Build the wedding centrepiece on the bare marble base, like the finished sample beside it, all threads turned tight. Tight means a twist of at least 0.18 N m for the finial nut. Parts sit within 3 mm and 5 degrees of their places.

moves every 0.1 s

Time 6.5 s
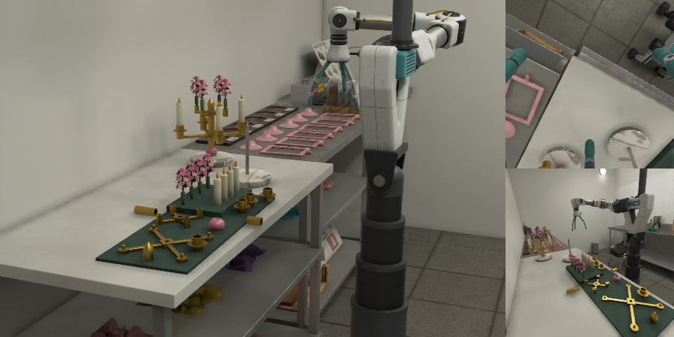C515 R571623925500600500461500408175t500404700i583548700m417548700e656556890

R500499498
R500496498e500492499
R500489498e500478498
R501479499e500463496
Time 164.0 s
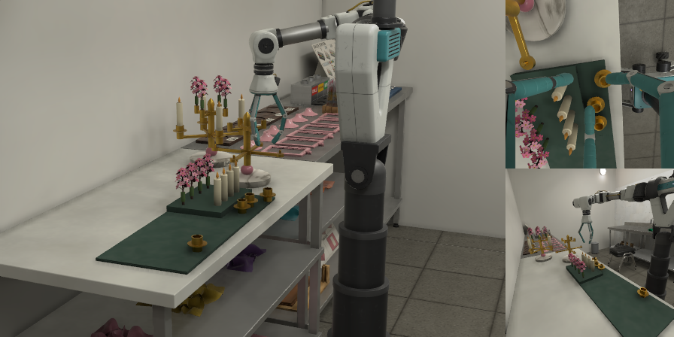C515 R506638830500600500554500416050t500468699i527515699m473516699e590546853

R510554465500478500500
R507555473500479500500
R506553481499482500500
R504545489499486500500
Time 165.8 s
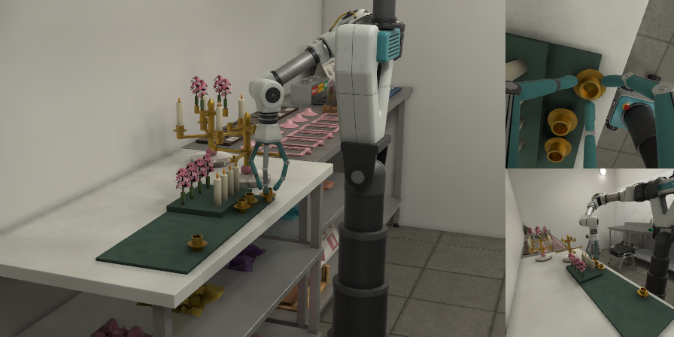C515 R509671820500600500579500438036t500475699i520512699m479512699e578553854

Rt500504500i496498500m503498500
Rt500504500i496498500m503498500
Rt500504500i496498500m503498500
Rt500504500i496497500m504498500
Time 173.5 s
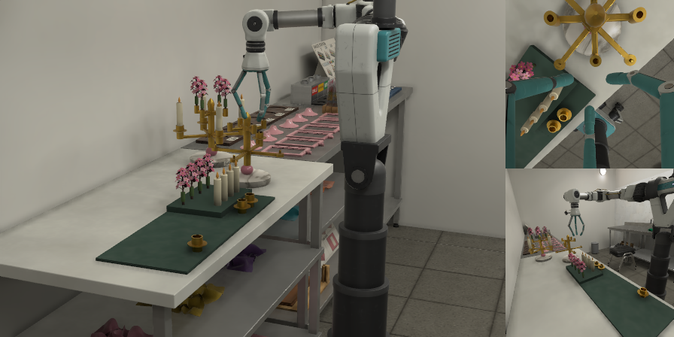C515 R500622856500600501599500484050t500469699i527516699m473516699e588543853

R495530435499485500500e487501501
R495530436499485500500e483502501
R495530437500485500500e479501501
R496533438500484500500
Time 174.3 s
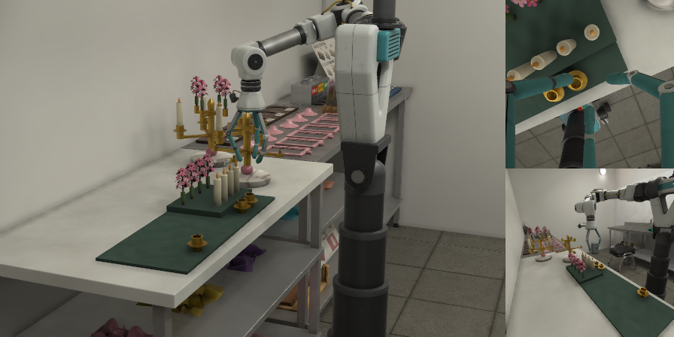C515 R496645816500600501598500520050t500469699i527516699m473516699e569545853

R499550468500486501500e470517496
R500544480499489501500e479514498
R501535489499493500500e487511498
R501521495e495509499
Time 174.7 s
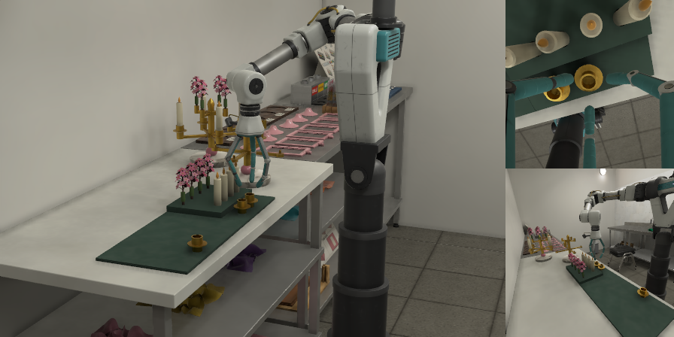C515 R496661806500600500594500535050t500469699i527516699m473516699e560550851

R501510498500498500500
hold
hold
hold
R501499499
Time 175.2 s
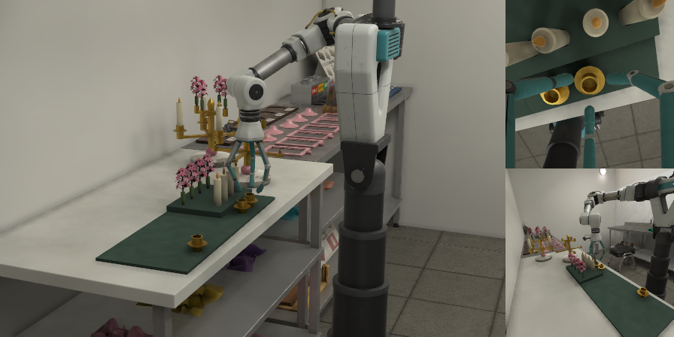C515 R496666805500600500593500538050t500469699i527516699m473516699e559551851

hold
hold
R501500499
hold
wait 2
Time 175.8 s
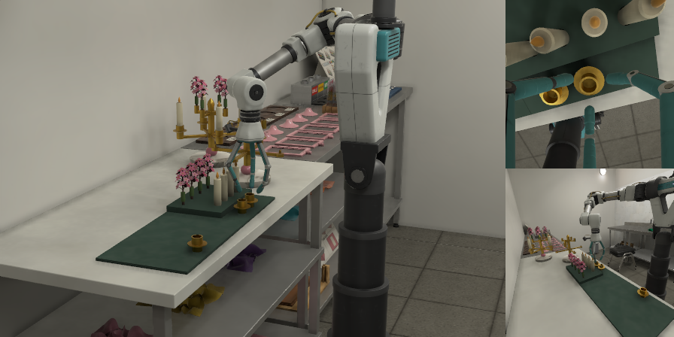C515 R496666806500600500593500538050t500469699i527516699m473516699e559551851

R500504499t500502500i498499500m502499500
R500509499t500504500i496498500m504498500
R500513499i496498500m504498500
R500513499t500504500i496498500m504498500
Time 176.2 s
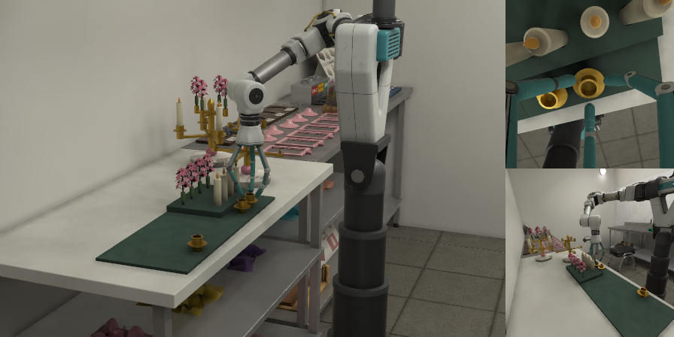C515 R496669806500600500593500538042t500473699i524514699m477514699e558552851

R500511498t500503500i496498500m504498500
R501508498t500503500i496498500m504498500
Rt500503500i496498500m504498500
Rt500503500i496497500m504498500
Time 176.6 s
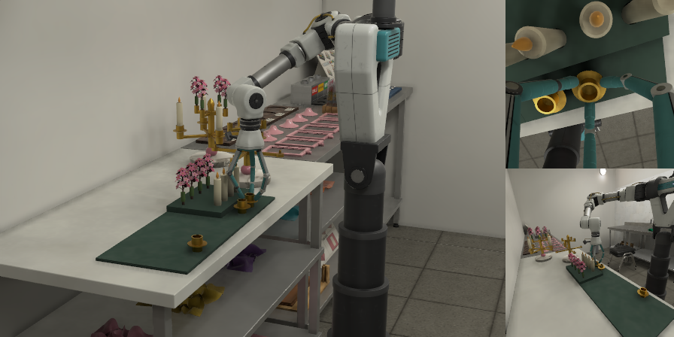C515 R496672805500600500593500538031t500477699i518511699m482511699e557554851

Rt500503500i497497500m504498500
Rt500503500i496498500m504498500
Rt500503500i496498500m504497500
Rt500500501i498499499m502499499
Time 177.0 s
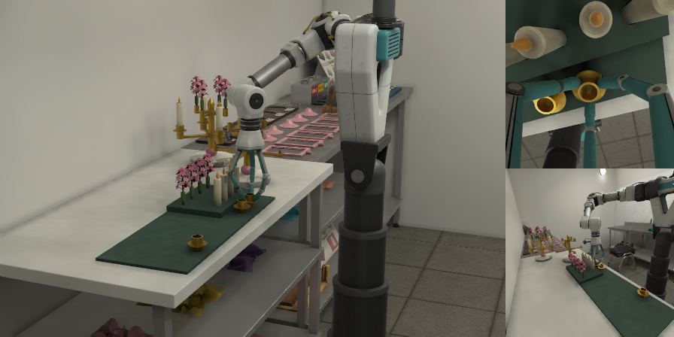C515 R496672805500600500593500538025t500479699i516509700m484509700e557554851

R500492499500501500500t500504499i493496498m507496498
R500481499500502500500t500509497i488493495m512493495
R500465499500505500500t500511496i487493495m514492495
R500450500500507500500t500509497i487493495
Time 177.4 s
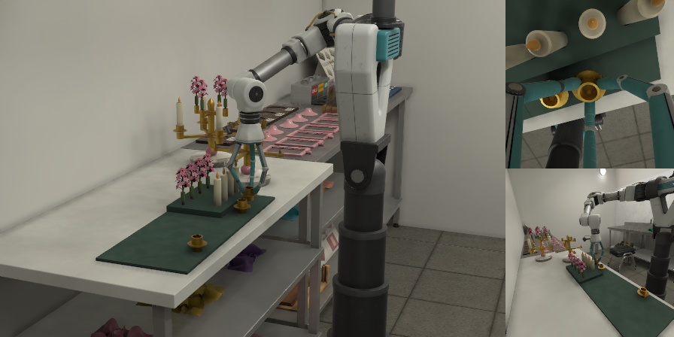C515 R496665806500600500594500535023t500481699i515509699m485509699e559552851

R499439504500509500500
R497434510500510500500e523474503
R494435518500511500500e523476502
R491438527500512500500
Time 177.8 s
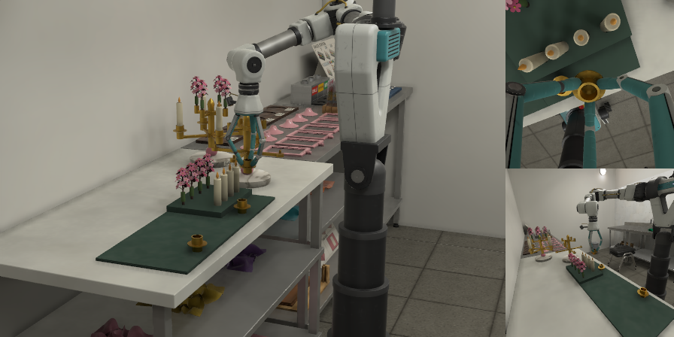C515 R494644810499600500597501523023t500480699i515509699m485509699e566544852

R488444537500512500500
R485451545500512500500
R482460552501512499500
R480468557501511499500
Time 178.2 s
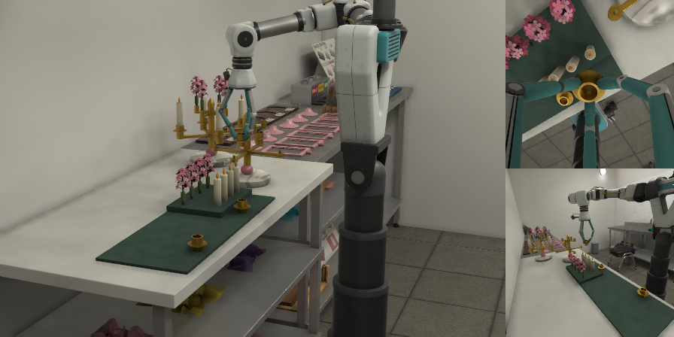C515 R489629826500600500600500509023t500480699i515509699m485509699e572540853

R479474560501511500500
R479478562500510500500e495495499
R479480563501510500500e491493498
R479481563501510500500
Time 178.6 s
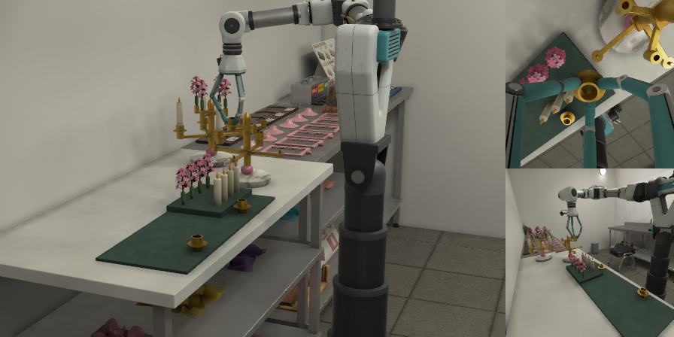C515 R481622847500600499600500497023t500480699i515509699m485509699e570538852

R479482563501510500500i488492495
R479482563501510501500
R479488563501511501500
R479496563501513501500
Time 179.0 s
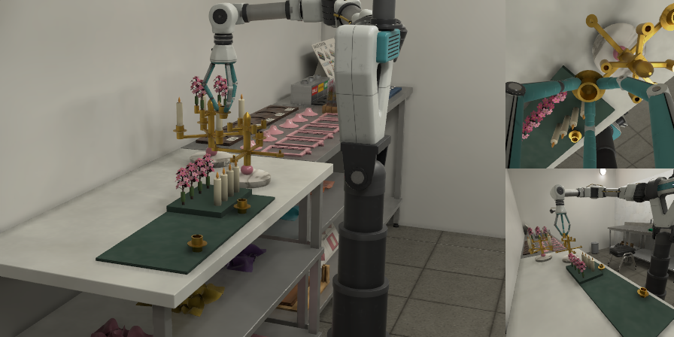C515 R474617868500600499599500485023t500480699i515508699m485509699e563537851

R480511559501514500500
R482528553501515500500
R487542541502514500500
R492551527502513500500
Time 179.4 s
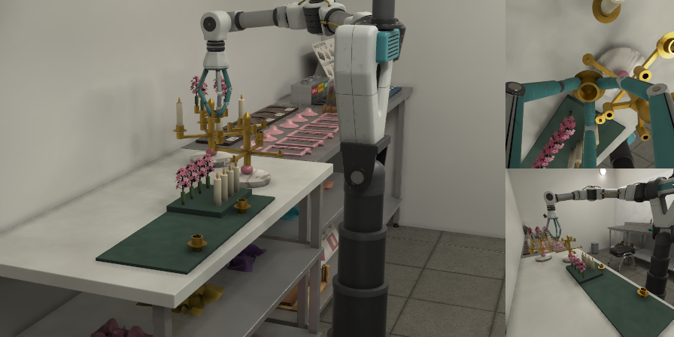C515 R467627886501600499595499469023t500480699i515508699m485509699e550543848

R496549515502510501500
R499542506501507501500
R500529501501505501500
hold
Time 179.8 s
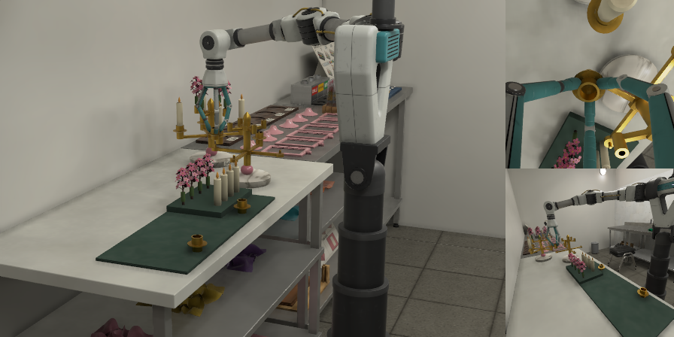C515 R467641889500600500592500461023t500480699i515508699m485509699e545550847

R501505498
hold
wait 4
R501497497
hold
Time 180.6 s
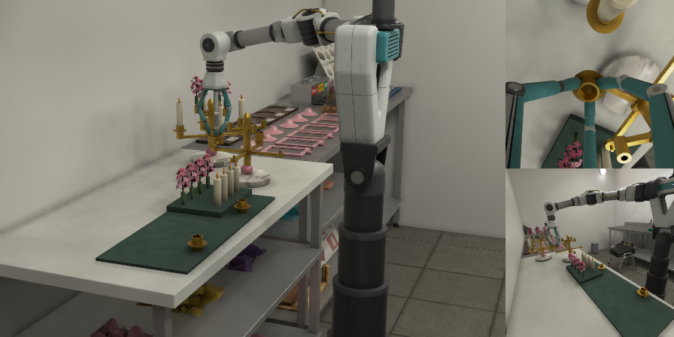C515 R466642889500600500592500461023t500480699i515508699m485509699e545551847

hold
hold
R501500497499500500500
R501503497
R501507497499500500500
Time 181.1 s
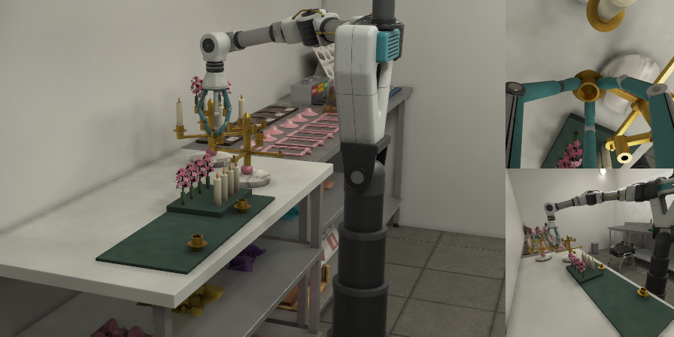C515 R467642888500600499592500461023t500480699i515508699m485509699e545551847

R501510497
R501512497
R501512498
R501508498
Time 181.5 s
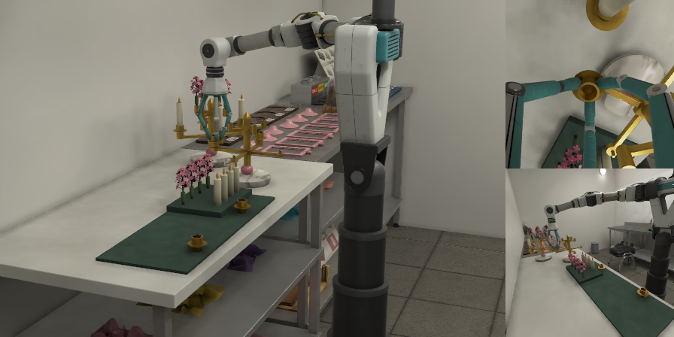C515 R467647888500600499592500461023t500480699i515508699m485509699e544554846

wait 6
R501499498
hold
hold
Rt500505499i494497498m506496498
Rt500500501i500500501m500500501
Rt500499500i501500500m499500500
Rt500499500i501501500m499501500
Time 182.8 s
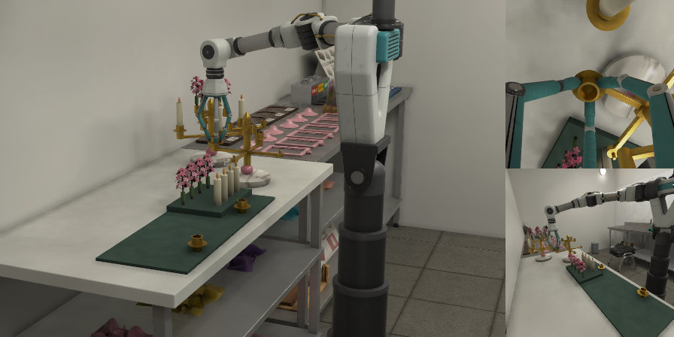C515 R466647888500600499592500461026t500479699i517509699m484509700e544554846

Rt500498499i501501499m498501499
R501499498t500497500i502501500m498501500
Rt500491500i508505500m491505500
Ri509506500m490506500
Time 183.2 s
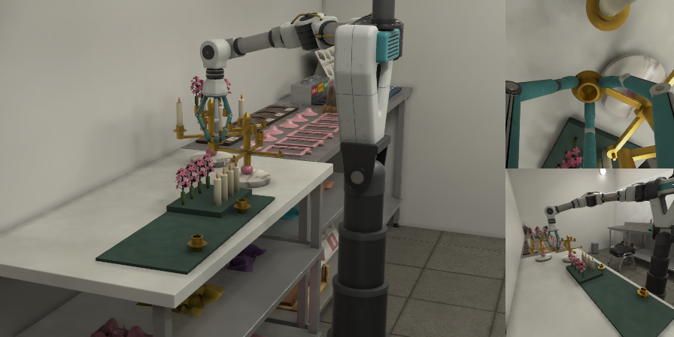C515 R466648888500600499592500461035t500474699i520511699m481511699e544554846

Ri509506500m490506500
Ri504503500m496502500
R501491498500499500500
R501479498500498500500m501499500
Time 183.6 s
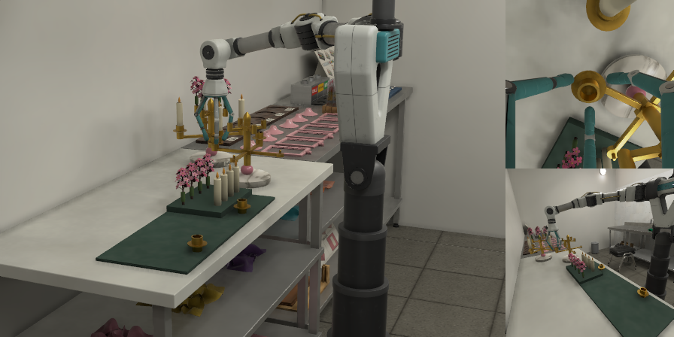C515 R466647888500600499592500461051t500469699i528516699m472516699e544554846

R502464495500495500500i500499500
R503449491500491500500e507474502
R505443481500486500500
R508442469500482500500
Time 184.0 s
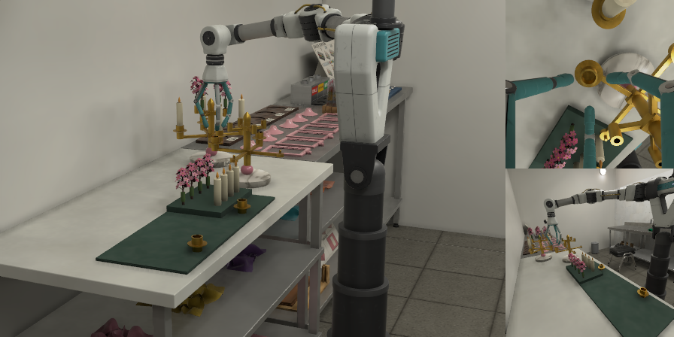C515 R467633886500600499595500469050t500469699i528516699m472516699e548546848

R511453455500480500500
R515468444500480500500
R516485435500482500500
R517499431500484500500
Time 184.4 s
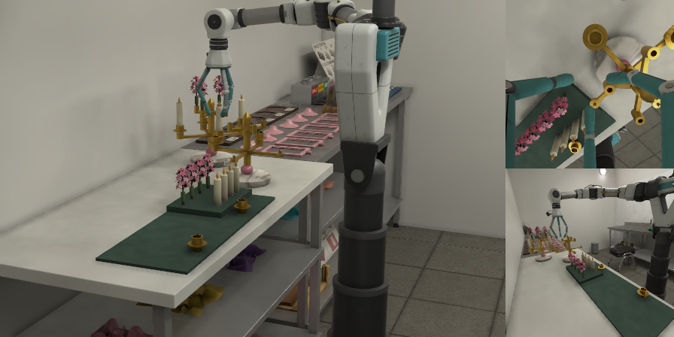C515 R470622873499600500599501489050t500469699i528516699m472516699e559539850

R516508430500485500500
R516513431499485499500
R516515431499486499500e511502502
R516517431499486500500
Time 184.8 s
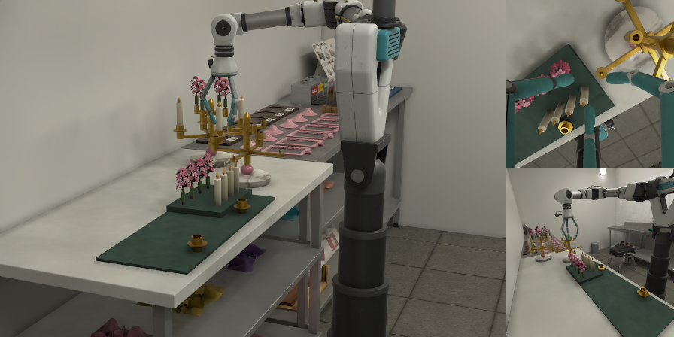C515 R476626847500600500600500509050t500469699i528516699m472516699e565539852

R517517431499487500500
R517517431499486500500
R517517431500486500500
R516518431500486500500
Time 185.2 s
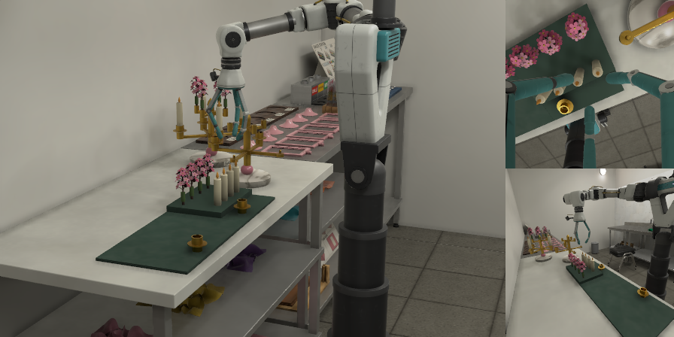C515 R482632825500600500597500524050t500469699i528516699m472516699e565540852

R516522433500486500500e484503497
R516527435499485499500
R514535440499484500500
R513543446499483500500
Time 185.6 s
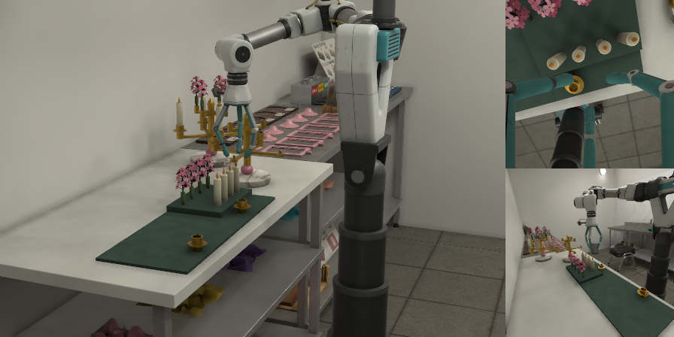C515 R487641803500600500591500541050t500469699i528516699m472516699e557542850

R511550457500484500500
R508553468500485500500e474520493
R505550479500488500500
R503543488500491500500
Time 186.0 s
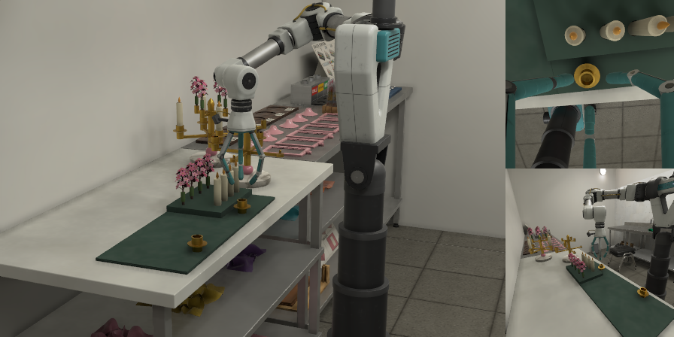C515 R490658792500600500583500556050t500469699i528516699m472516699e547548848

R502530494500494500500
hold
R501506499
hold
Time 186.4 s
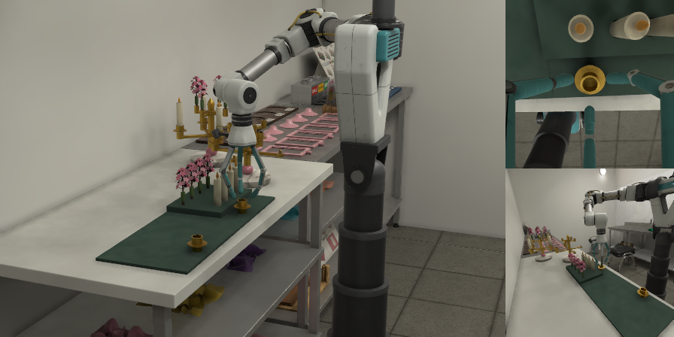C515 R490666791500600500580499560050t500469699i528516699m472516699e545552847

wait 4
R500498499
hold
hold
R500504499t500504500i496498500m504498500
R500509500500500501500
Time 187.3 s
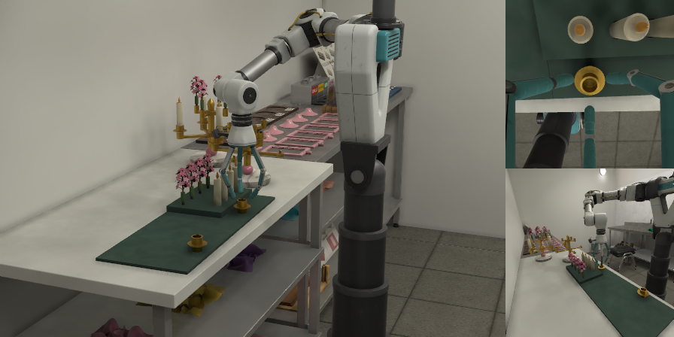C515 R490666791500600500580500560048t500470699i527515699m473515699e545552847

R500513499m504498500
R500514499t500503500i497498500m504498500
R501512499500500500500t500503500i497498500m504498500
R500508499t500503501i497499501m504498501
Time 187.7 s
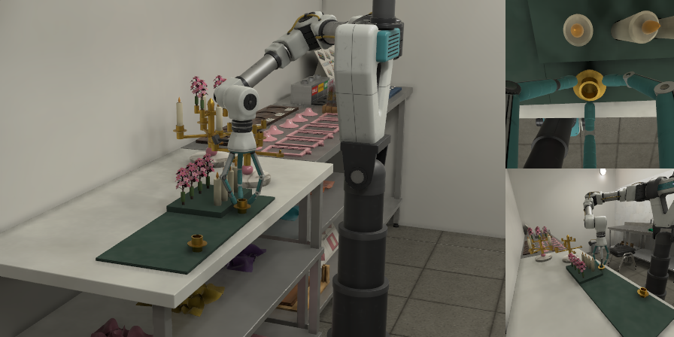C515 R490670791500600500580500560038t500474699i523513699m478513699e544554846

Rt500503501i497499501m504498501
Rt500504500i496498500m504497500
Rt500505500i495497500m506497500
Rt500505500i495497500m506497500
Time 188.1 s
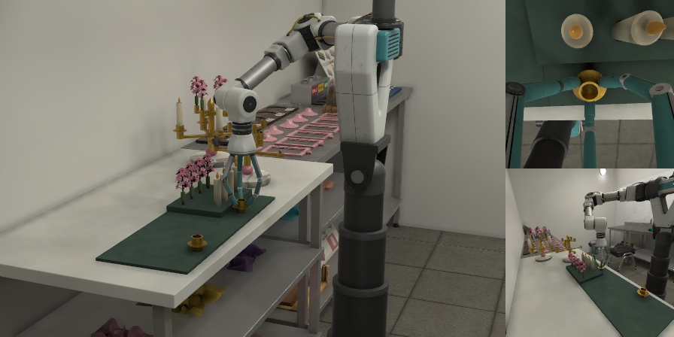C515 R490672791500600500580500560027t500479700i518510700m484509700e544555846

Rt500501500i499500500m501499499
Rt500504498i494497498m506496497
R502495500500501500500t500508497i489494496m511493495
R503488503500502500500t500511496i485491494m515491494
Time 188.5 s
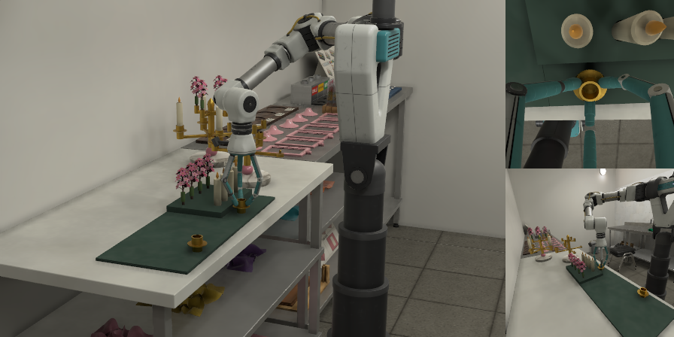C515 R490672791500600500580500560024t500481699i517510700m485509699e544555846

R506479511500504500500
R509473521500506500500
R514469532500510500500t500508498i488493496m512493496
R518468541500515500500t500506499i490494497m510494497
